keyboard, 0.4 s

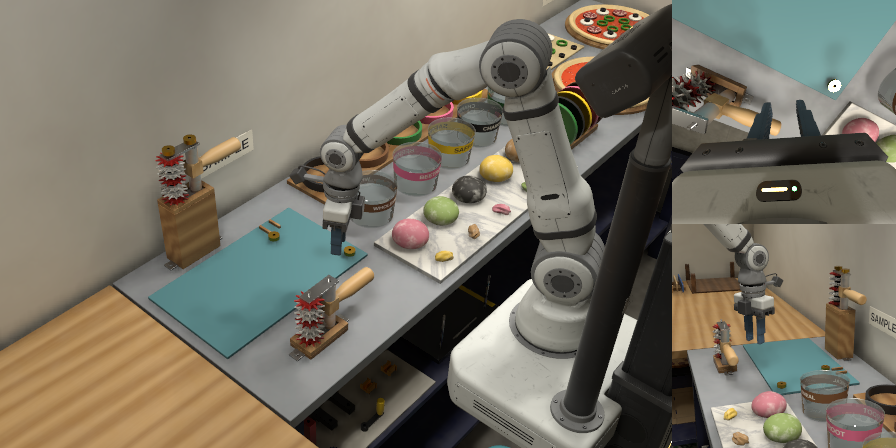R 8 1064 1263, -4 100 0, 20 1 98, 33. Base. Camera 1190, 0 63 78, 100 0 0

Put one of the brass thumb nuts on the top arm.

> d18 f43 w73 q16 l2
